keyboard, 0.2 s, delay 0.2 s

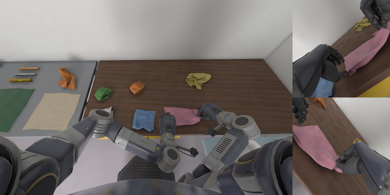R 302 610 272, 0 99 15, -38 -14 92, 0, tips 16 43 124, 23 53 127, 6 49 126, -13 47 122, -27 49 110. L 122 619 234, 6 89 45, -12 45 -88, 25, tips 15 -27 124, 21 -67 126, 4 -67 125, -12 -67 122, -27 -69 110. Base. Head 0 57. Camera 1470, 0 84 54, 100 0 0

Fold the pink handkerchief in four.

R> w1 q2 L> f7 s3 i1
